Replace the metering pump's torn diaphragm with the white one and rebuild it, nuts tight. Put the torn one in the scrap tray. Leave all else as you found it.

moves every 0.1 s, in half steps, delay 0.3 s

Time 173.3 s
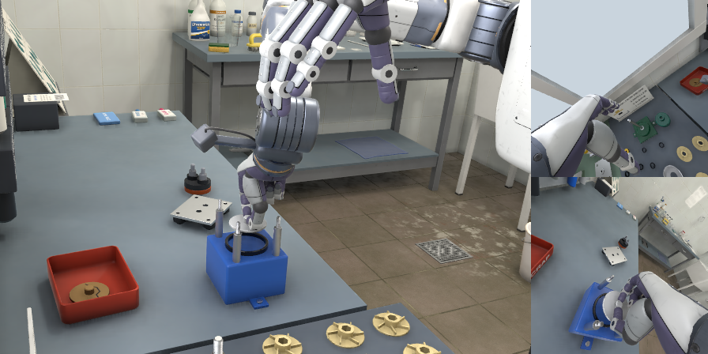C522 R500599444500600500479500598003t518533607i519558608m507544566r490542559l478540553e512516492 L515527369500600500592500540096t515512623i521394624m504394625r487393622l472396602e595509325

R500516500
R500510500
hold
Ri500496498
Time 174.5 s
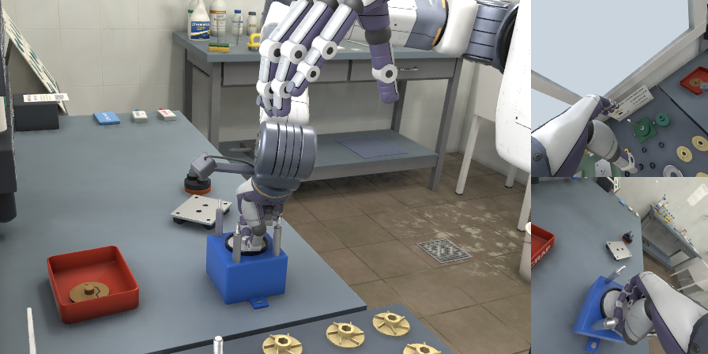C522 R500607444500600500478500598003t518533606i519558607m507544566r490542559l478540553e512521490 L516527369500600500592500540096t515512623i521394624m504394625r487393622l472396602e595509325

R498494501i499506500m500500506r500498504l500500503
R500484500i499501500m500500505r500498503
R502462499r500500502l500500502
R502440499t500501500m500500502r500500502
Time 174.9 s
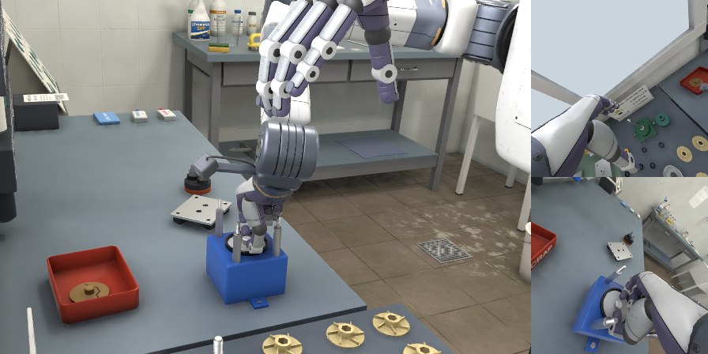C522 R500607444500600500476500597013t518527607i518566607m507544568r490541560l478540555e512520491 L515527369500600500592500540096t515512623i521394624m504394625r487393622l472396602e595509326

R500424500r500500502
R498418501r500500502l501499502e507450514
R500430500e508456512
R500450500e506470505
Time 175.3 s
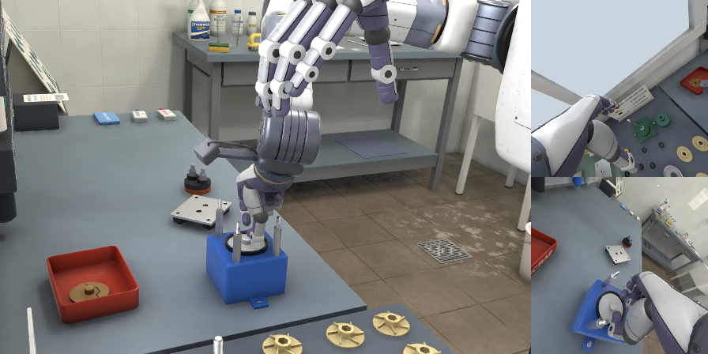C522 R500600444500600500475500597014t518526607i517567607m507544573r490540564l478540558e512517492 L515527369500600500592500540096t515512623i521394624m504394625r487393622l472396602e595509325

R500472500
hold
R500498500
hold
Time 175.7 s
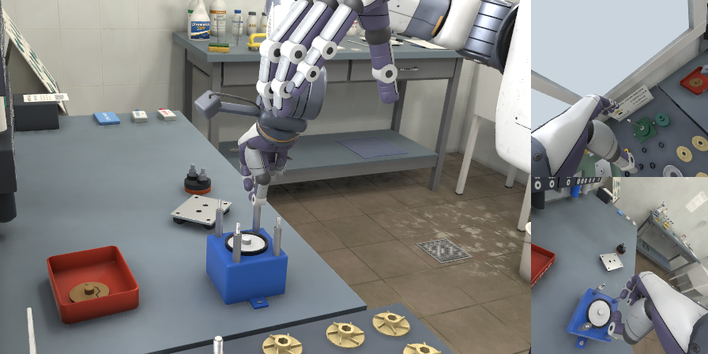C522 R500586444500600500475500597013t518527607i517567607m507544574r490540566l479539559e514508495 L516527369500600500592500540096t515512623i521394624m504394625r487393622l472396602e595509326

hold
Rt500499501i500501503m499500501
Rt500494508i500508511m499501511
Rt501480516i501523517m498512533
Rt500468515i505532512m499541546
Rt498470508i506525505m501555536
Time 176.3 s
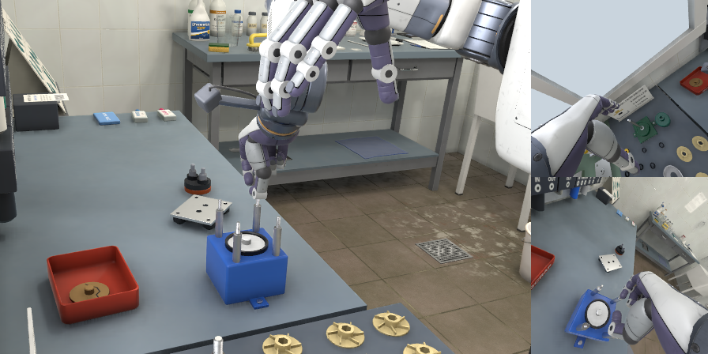C522 R500585444500600500475500597014t518527607i517567608m506544574r490540566l479539559e514507495 L515527369500600500592500540096t515512623i521394624m504394625r487393622l472396602e595509326

Ri505512500m502549516
Rt498492498i503506499m502527502
Ri501503499
Rm500503500
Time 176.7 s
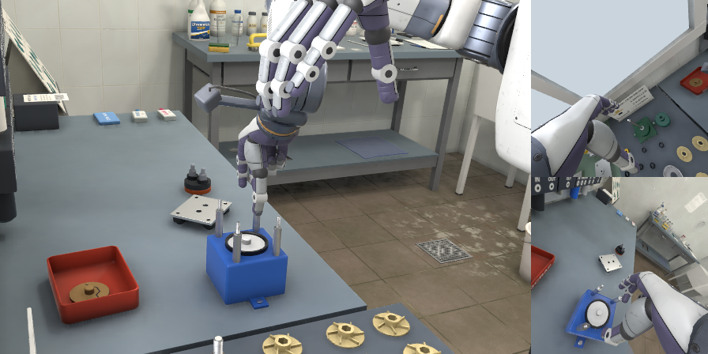C522 R500585444500600500475500597079t517496625i521600625m505580623r490540566l479539559e514507495 L515527369500600500592500540096t515512623i521394624m504394625r487393622l472396602e595509326

Rt499501500i500498500m500498500
R498494504500498500500t499511501i500484501m500487500
R495486511500496500500
R488486532500492500500t500509501i500494500m500488500
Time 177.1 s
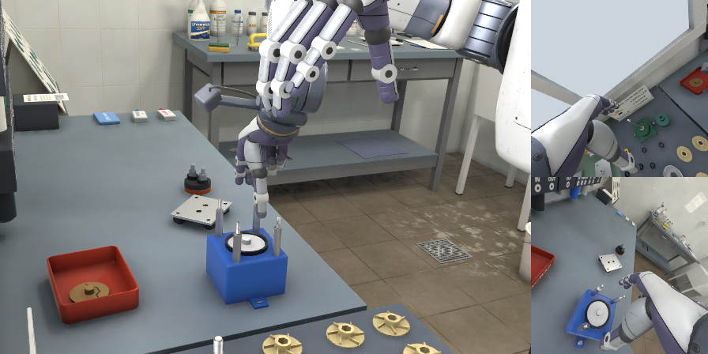C522 R500585444500600500475500597096t516489623i524606624m507606625r490540566l479539559e514507495 L515527369500600500592500540096t515512623i521394624m504394625r487393622l472396602e595509326

R479492562502488499500t500507500i500497500m500495500
R470498588502486499500t500508501i500496500
R464500604500484500500t501520500i500488500m500493500r500501498l500500498
R464500611500482500500t500501500i500499500m500498500r500501500l500499500
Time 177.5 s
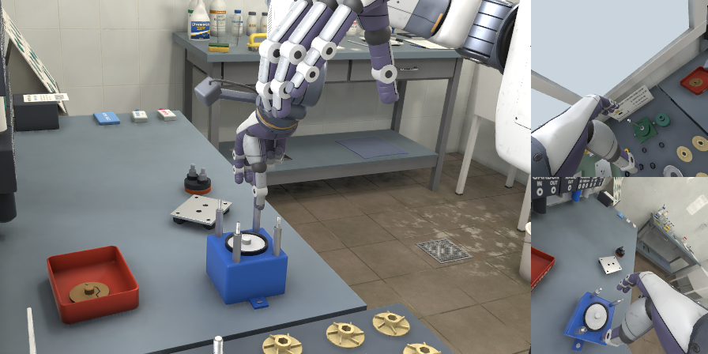C522 R499583447500600500473500596078t515499624i524591625m507593625r490540566l479539559e514506498 L515527369500600500592500540096t515512623i521394624m504394625r487393622l472396602e595509326

R465500608500480500500i500503500r500500501l500500501e530496608
R463500610500480500500e537500608
R463500610501480502500e543506606
R463500612501480502500m500501500e550514606
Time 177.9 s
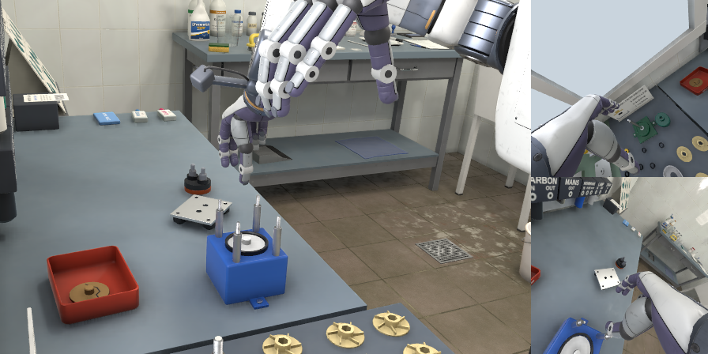C522 R492583466500600500462500593057t515513625i524584625m506587625r490541565l479539558e517505518 L515527370500600500592500540096t515512623i521394624m504394625r487393622l472396602e595509326

R463500610501480502500e554530601
R462500611500480500500e561546601
R463500610501482502500e564558594
R463506612501482502500e565558582
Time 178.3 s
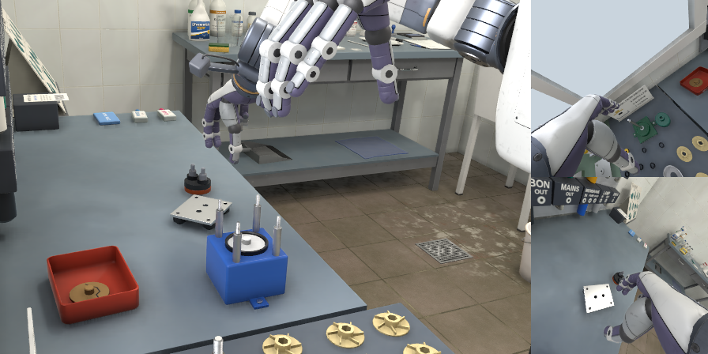C522 R485583489500600500449500586069t515505624i524589625m507589625r490540566l479539560e525506539 L516527369500600500592500540096t515512623i521394624m504394625r487393622l472396602e595509325

R463516610501480502500e568552572
R466532603501480502500
R468550592501480502500
R475568573503482501500
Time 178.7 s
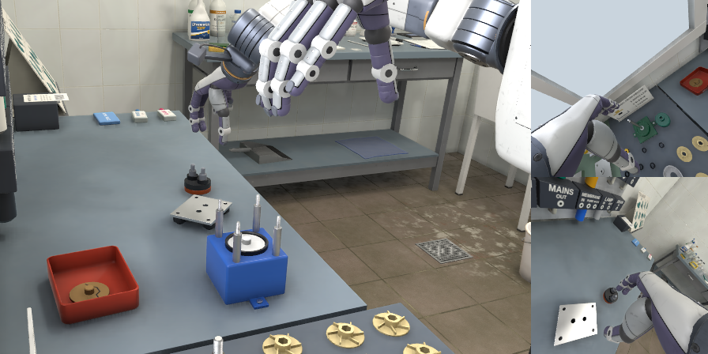C522 R477583511500600500438499579070t515505624i524589625m507589625r490540566l479539560e538517559 L515527369500600500592500540096t515512623i521394624m504394625r487393622l472396602e595509325

R485582549503484501500
R491572523501486502500
R497554509
R498528501498496501500
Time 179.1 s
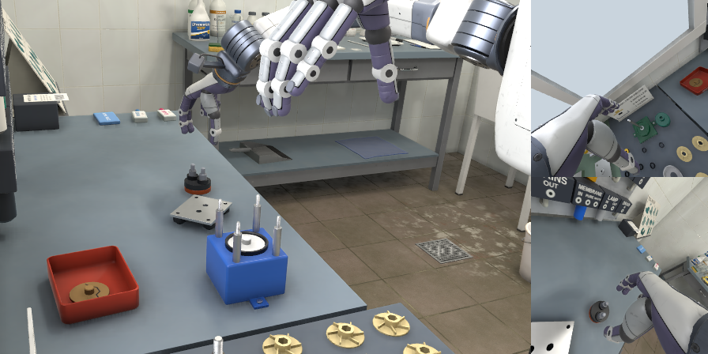C522 R471592530499600501428499569070t515505624i524589625m507589625r490540566l479539560e548524568 L516527370500600500592500540096t515512623i521394624m504394625r487393622l472396602e595510326

hold
hold
R502502499t500502500i500498500m500499500
R502512499t500504500m500498500r500500499l500500499
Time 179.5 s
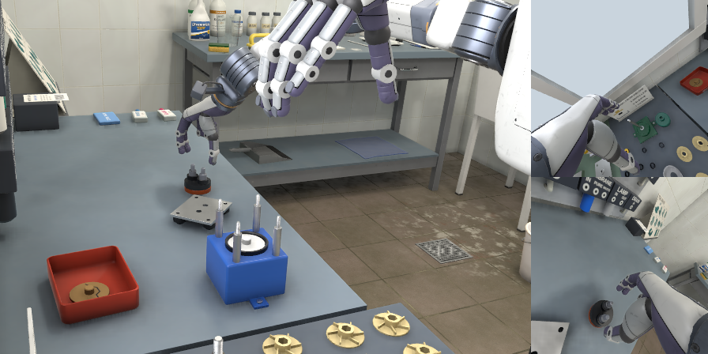C522 R469604533499600501423498564070t515505624i524589625m507589625r490540566l479539560e549526568 L515527369500600500592500540096t515512623i521394624m504394625r487393622l472396602e595510326

R501526497t501510500i500495500m500495500r500500498l500500498
R500546500t501500500i500499500m500499500r499500500l501500500
R500560500t500497500i500501500r500500501l500500501e481514486 Le499500498
R500562500r500500501e481518486
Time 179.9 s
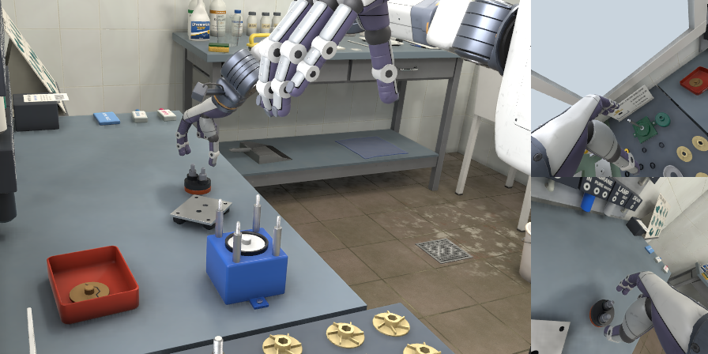C522 R470605533499600501423498564067t515506624i524588625m507589625r490540566l479539560e548526568 L516527369500600500592500540096t515512623i521394624m504394625r487393622l472396602e595510326

R500554500
R497536499
R500524500
hold
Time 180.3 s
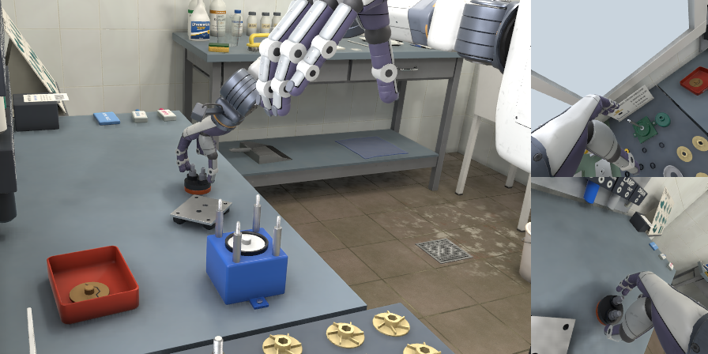C522 R470615533499600501423499564065t515507624i524587625m507587625r490540566l478539560e545528565 L515527369500600500592500540096t515512623i521394624m504394625r487393622l472396602e594510326

R500504500
R500502500
hold
hold
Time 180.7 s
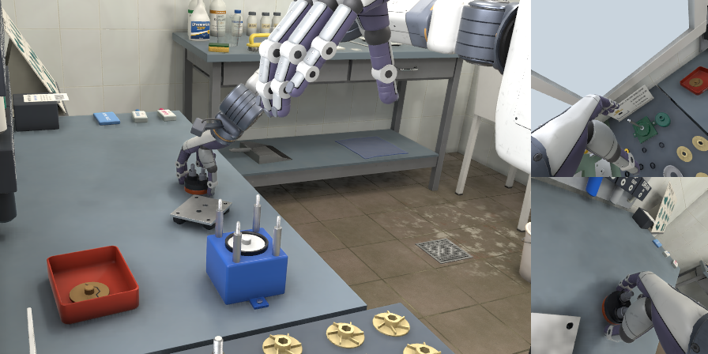C522 R469621533499600501423498564066t515506624i524587625m507587625r490540566l478539560e543530564 L515527369500600500592500540096t515512623i521394624m504394625r487393622l472396602e594510326

Rt500513500i500488500m500488500
hold
Rt500512500i500489500m500489500
Rt500502500i500502500m500501500l501500499
Rt501509499i499500500m500499499r500500498l501500498
Rt501515498i499496499m500496498r500500497l501500497
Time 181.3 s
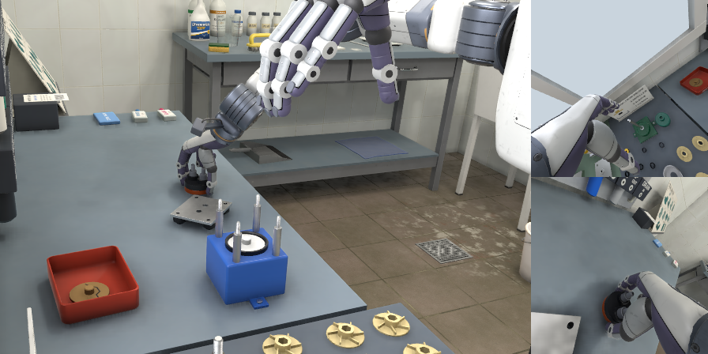C522 R469621533499600501423499564053t515511624i524579625m507580625r490540566l478539560e543530564 L516527369500600500592500540096t515512623i521394624m504394625r487393622l472396602e594510326

R501498502i499494499m499494498r500500497
R501488502t501516498i500490499m499490498r500500497l501500497
R500470500501502502500r500500497
R498450497501504502500t500516498r500500497l500500498
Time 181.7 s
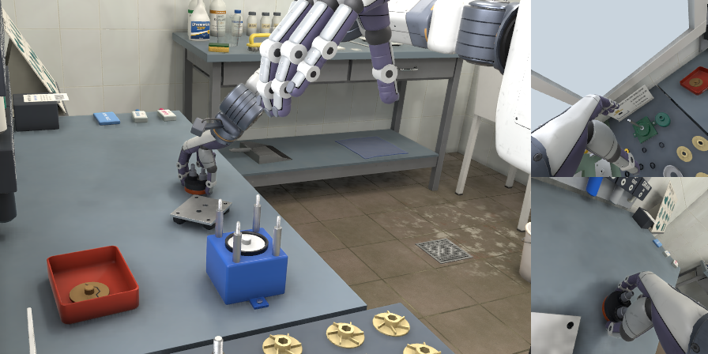C522 R470621533499600501423499564052t515513624i523580625m507580625r490540564l479539558e543530564 L516527369500600500592500540096t515512623i521394624m504394625r487393622l472396602e594510326

R502430489500508500500r500500497l500500498
R507412481500512500500
R511404466500514500500i499492499r500501497l500501498
R515406451500514500500
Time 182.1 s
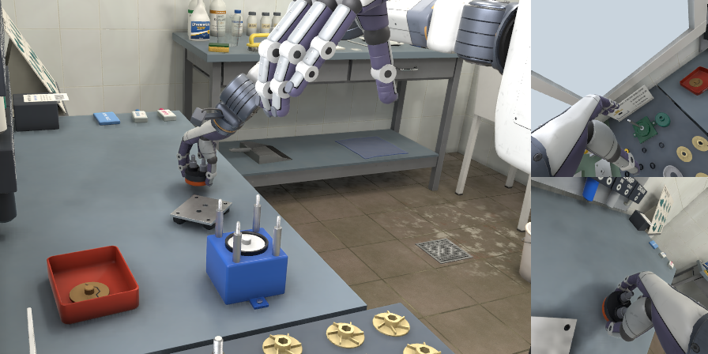C522 R469614533498600501425498566051t515513624i524578625m506579625r490540560l479539555e545529565 L515527370500600500592500540096t515512623i521394624m504394625r487393622l472396602e594510326

R519416436502514499500
R525430423502514499500r499501499l500501499e460478466
R527444412500514500500e451474456
R530454402499516498500e444470446
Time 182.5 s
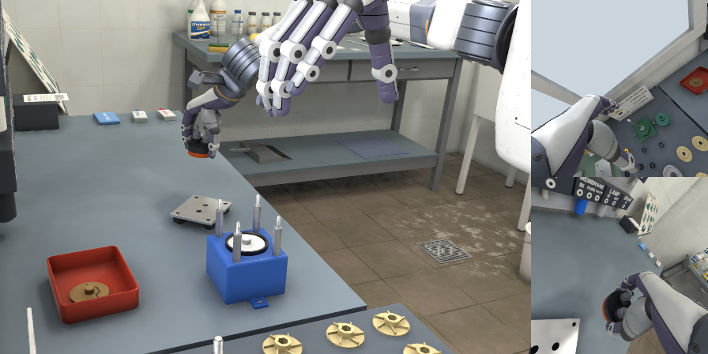C522 R472595525498600501431498573051t515513624i524578625m506579625r491541557l479540552e546526566 L515527370500600500592500540096t515512623i521394624m504394625r487393622l472396602e594510326

R531468399499516498500m501492499r500502499l500501499
R532476398500514500500
R534486397500514500500
R535492394501514497500
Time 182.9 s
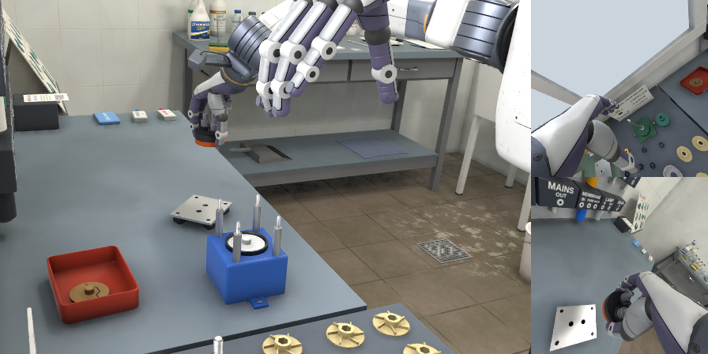C522 R478584507499600502440498580051t515513624i524578625m506579625r490541557l478541552e537522558 L516527369500600500592500540096t515512623i521394624m504394625r487393622l472396602e594510326

R534496393501514497500e444470403
R534498393499514498500e451450393
R533498395500514500500e461440386
R534498397500516500500e469456386
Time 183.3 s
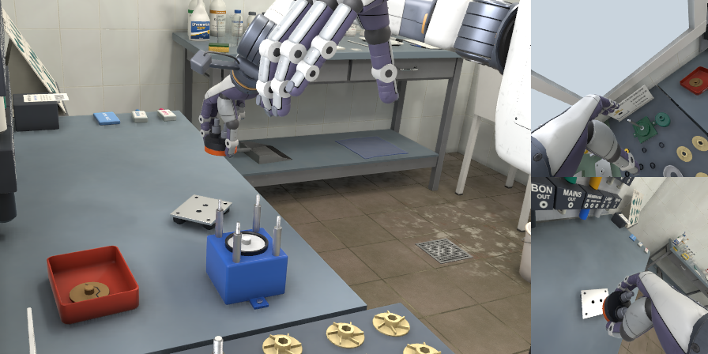C522 R485582487499600502448498585051t515513624i524578625m507580625r490543556l478542551e525518543 L515527370500600500592500540096t515512623i521394624m504394625r487393622l472396602e594510326

R534498397500516500500e477462380
R534500397499514498500e485472385
R532504401499512498500e493474386
R527510412500512500500e498488400
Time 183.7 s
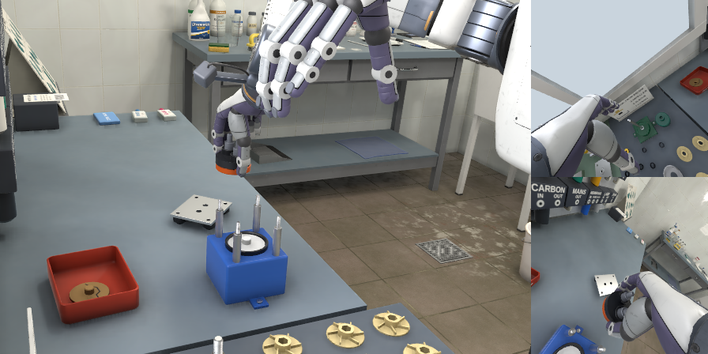C522 R492581465499600502457497590051t515513624i524578625m507580625r490543556l478542551e517509521 L515527369500600500592500540096t515512623i521394624m504394625r487393622l472396602e594510326

R519516436498510501500e498504429
R511522466e497514463
R503520491499502498500e498510487
R499512503500502500500
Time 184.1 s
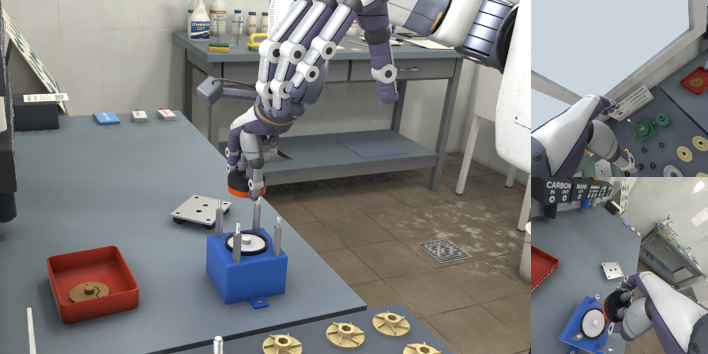C522 R498583446499600503466497594051t515513624i524578625m507580625r490543556l478542551e515504498 L515527369500600500592500540096t515512623i521394624m504394625r487393622l472396602e594510326

hold
hold
Rt502516498m499491498
R500500500
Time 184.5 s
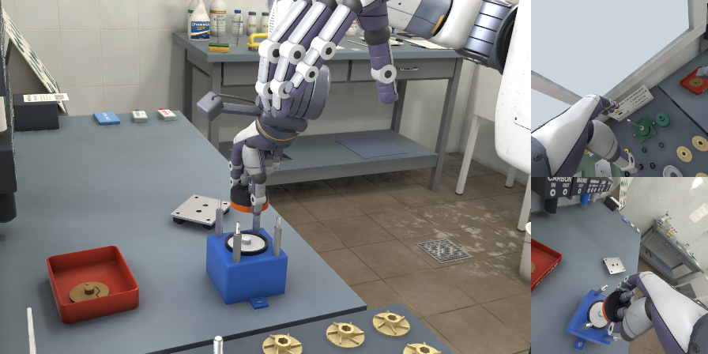C522 R499586444499600502468498595051t515513624i524578625m507580625r490543556l478542551e514506493 L515527370500600500592500540096t515512623i521394624m504394625r487393622l472396602e594510326

R499508498
R499520498500502500500
R499540498
R500554500500502500500
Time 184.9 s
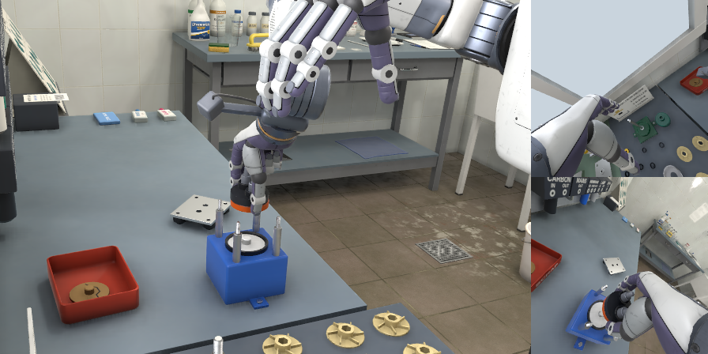C522 R499586444499600502468498595051t515513624i524578625m506579625r490543556l478542551e514506493 L515527369500600500592500540096t515512623i521394624m504394625r487393622l472396602e594510326

R500556500
R500544500
R500532500
R500522500
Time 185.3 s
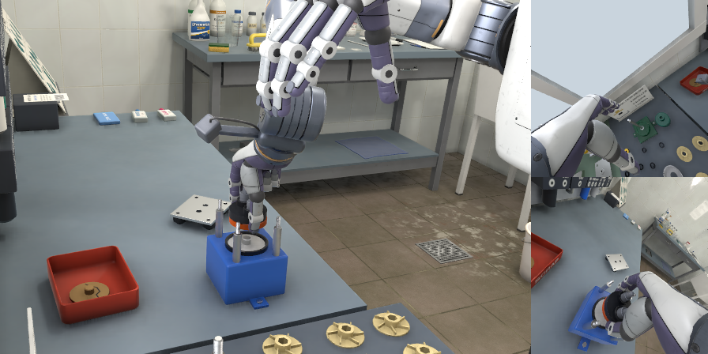C522 R498595444500600502469498595051t515513624i524578625m506579625r490543556l478542551e513510491 L515527369500600500592500540096t515512623i521394624m504394625r487393622l472396602e594510326

R500516500
R500514500
R500510500
hold
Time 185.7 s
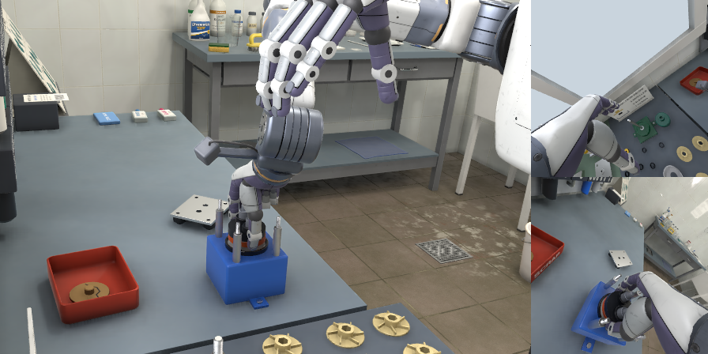C522 R498601444499600502469498595051t515513624i524578625m506579625r490543556l478542551e513514489 L515527369500600500592500540096t515512623i521394624m504394625r487393622l472396602e594510326

hold
Rt500517498m501492499
hold
R500500500500500500500
hold
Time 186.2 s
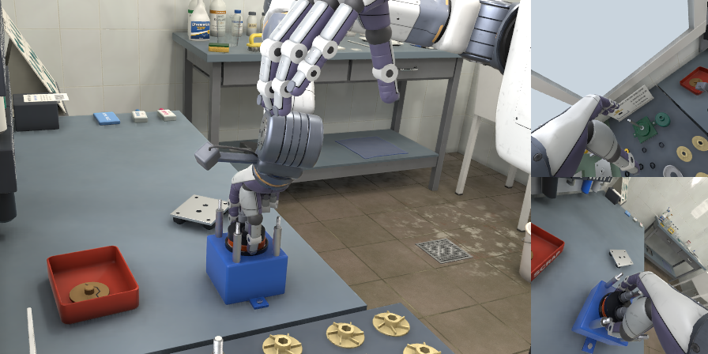C522 R498602444499600502469497595051t516513624i524578625m506579625r490543556l478542551e513516489 L516527370500600500592500540096t515512623i521394624m504394625r487393622l472396602e594510326

hold
hold
R500500500
hold
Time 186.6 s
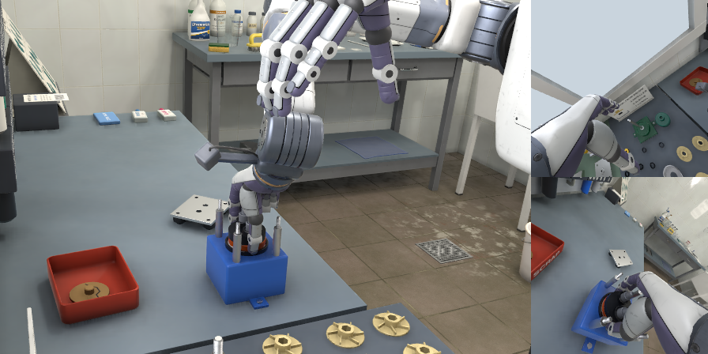C522 R498602444499600503469497595051t515513624i524578625m507579625r490543556l478542551e513516489 L516527369500600500592500540096t515512623i521394624m504394625r487393622l472396602e594510326

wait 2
R500502500500498500500t500512499i499494499m500494499
R500504500499496498500t500503500i500498500m500498500
Rt500499500i500501500m500501500
R500504500497496499500t500497500i500504500m500504500
Rt500496500i500507500m500506500
R498500501500496500500t500493500i500509500m500510501r500499502l500500503
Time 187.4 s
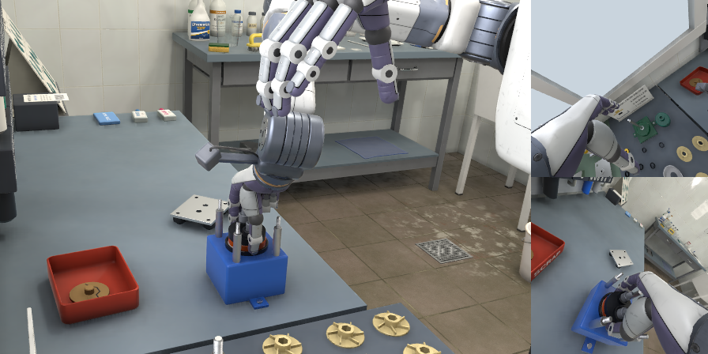C522 R498602444499600503468497595052t515512624i524578625m507579625r490543556l478542551e513515489 L516527369500600500592500540096t515512623i521394624m504394625r487393622l472396602e594510326

R498494501500498500500t500495500m500511501r500498506l501498505
R498482501t500498500m500505500r500499504l501497506
R500462500i499500500m499500500r500497504l500499503
R502444499m500498500r500498503l500500502
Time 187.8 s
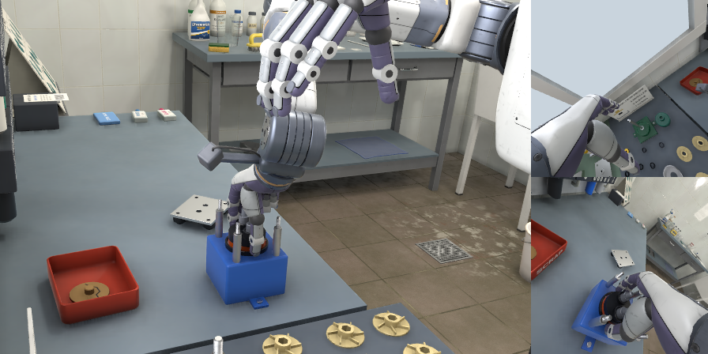C522 R499602444500600502466498594063t515507624i524585625m507585625r490543556l478542552e513515489 L516527369500600500592500540096t515512623i521394624m504394625r487393622l472396602e594510326

R502434499m500498500r500499503l500500502
R500436500r500500502
R500452500r500500502
R500470500r500501502l501500501
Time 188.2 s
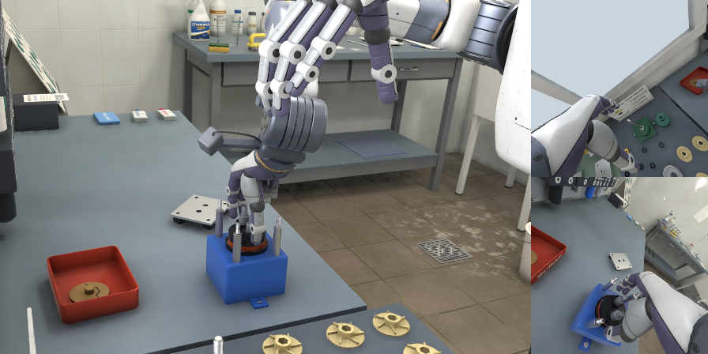C522 R498596444499600502465498594069t515505624i524588625m506589625r490539562l478540557e513511491 L515527369500600500592500540096t515512623i521394624m504394625r487393622l472396602e594510326

R500488500
Rl500499501
hold
R500500500
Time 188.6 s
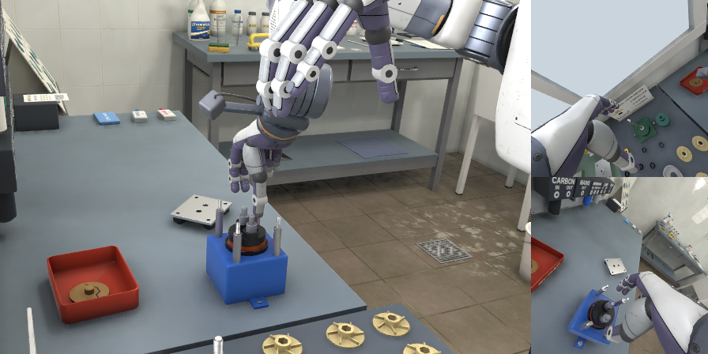C522 R498585444499600502465498594068t515505624i523588625m506588625r490539565l478540559e514506493 L516527369500600500592500540096t515512623i521394624m504394625r487393622l472396602e594510326

hold
R499496503500498500500t500488500i500512500m500512500
R496488508500494500500t500485499m500515500
R488486525500488500500i500511500
R479490551500482500500i500505499
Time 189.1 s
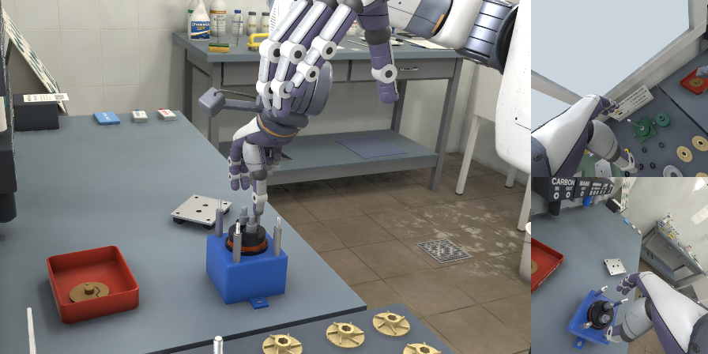C522 R498585444499600502465498594069t515505625i523589625m506589625r490540566l478539560e514506493 L515527369500600500592500540096t515512623i521394624m504394625r487393622l472396602e594510326

R470496576500474500500
R464498592500468500500i500501500
R462502601500464500500e523490615
R459502603500462500500e531494617
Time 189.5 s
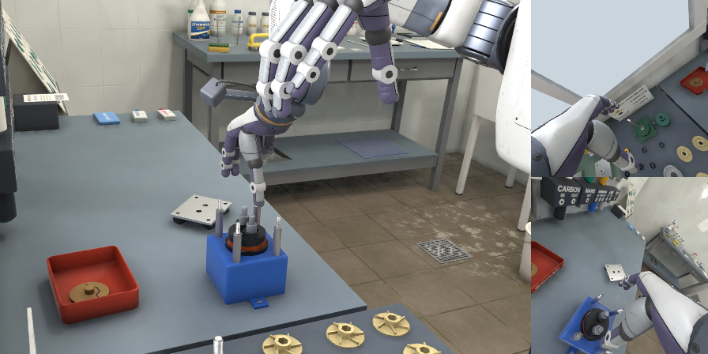C522 R495583450499600502456498590096t515491624i523602625m506603625r490540566l478539560e515504500 L516527369500600500592500540096t515512623i521394624m504394625r487393622l472396602e594510326

R459506600500462500500e537518625
R459514600500462500500e542552633
R461528599500464500500e549568629
R463540595501464502500e555572613
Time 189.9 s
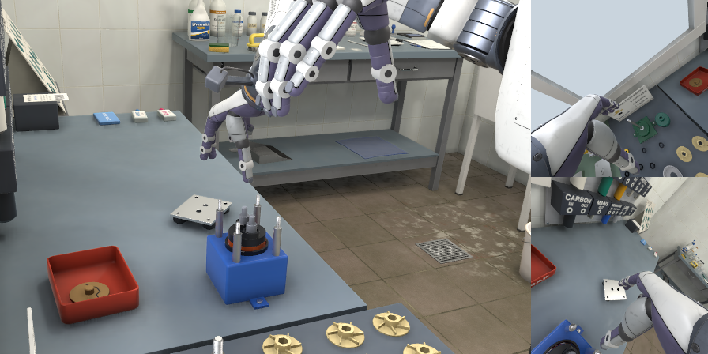C522 R487583470499600501435498576096t515490624i523603625m506603625r490540566l478539560e519502522 L515527370500600500592500540096t515512623i521394624m504394625r487393622l472396602e594510326

R467556583501464502500
R472574570501464502500e549554568
R479584551498464501500e539550551
R488586532500468500500
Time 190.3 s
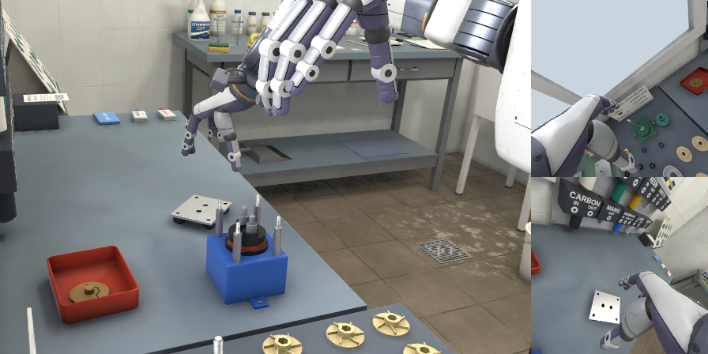C522 R480589490499600501418498557096t515490623i523603625m506603625r490540566l478539560e528514547 L515527370500600500592500540096t515512623i521394624m504394625r487393622l472396602e594510326

R492572517500476500500
R498552504498484501500
R497526499498492501500
hold
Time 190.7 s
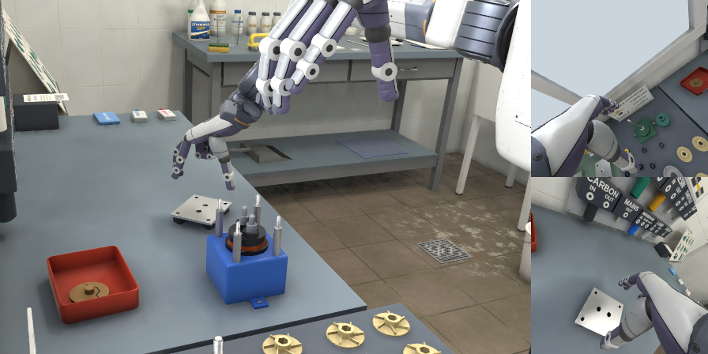C522 R476605499499600501407498536096t515490623i523603625m506603625r490540566l478539560e536524558 L515527370500600500592500540096t515512623i521394624m504394625r487393622l472396602e594509325

R502502499
R502500499
hold
hold
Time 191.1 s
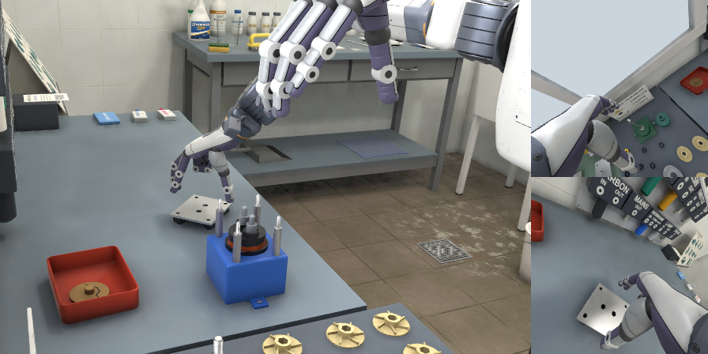C522 R475610500498600501405498531096t515490623i523603625m506603625r490540566l478539560e536526558 L515527369500600500592500540096t515512623i521394624m504394625r487393622l472396602e594510325

R500506500500502500500
R500514500500504500500
R500528500
R500538500500502500500
R500536500e492516491
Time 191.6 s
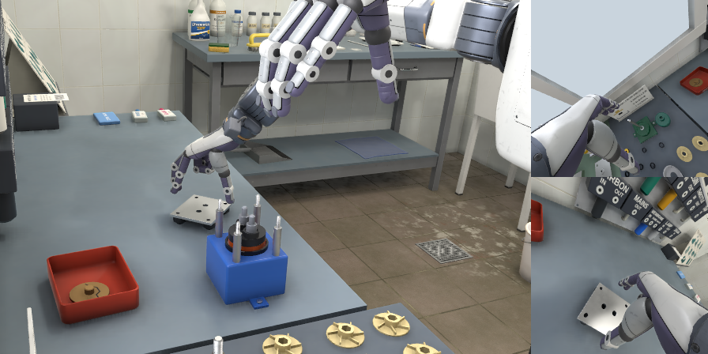C522 R476611500498600501405498532096t515490623i523603625m506603625r490540566l478539560e536526558 L515527369500600500592500540096t515512623i521394624m504394625r487393622l472396602e594510325

R502524499e499516498
hold
R501502502
hold
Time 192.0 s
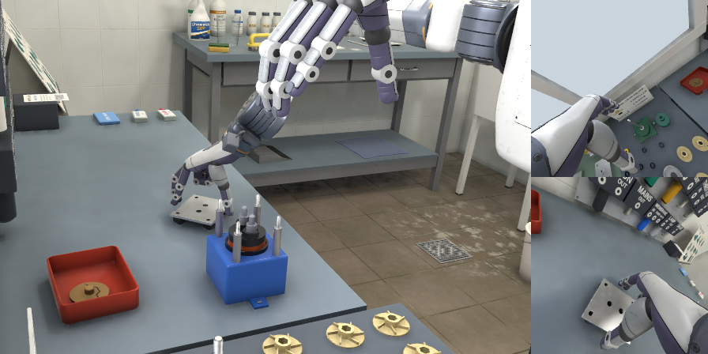C522 R476618500498600501406498533096t515490623i523603625m506603625r490540566l478539560e534528555 L515527369500600500592500540096t515512623i521394624m504394625r487393622l472396602e594510325

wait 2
Rt500514501i500489500m500488500
hold
Rt500508500i500490499m500489500
Rt500504501i500501500m500499500
